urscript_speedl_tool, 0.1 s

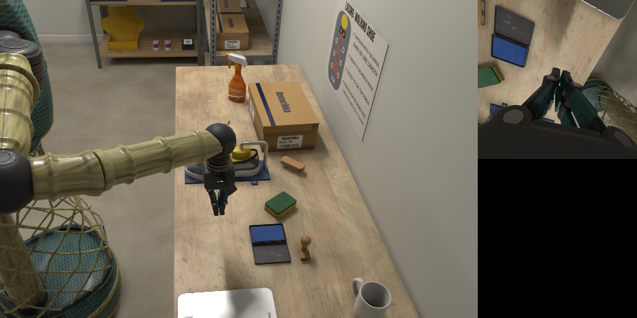R -28 859 844, -1 100 1, -98 0 -19, 4. Base. Camera 1032, 2 63 77, 100 -4 0

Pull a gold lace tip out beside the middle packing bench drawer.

speedl(in_tool([0.073, 0.006, -0.021, 0.00, 0.00, 0.00]), a=5)
rq_move(255)
set_base([0.000, 0.000, 0.00])
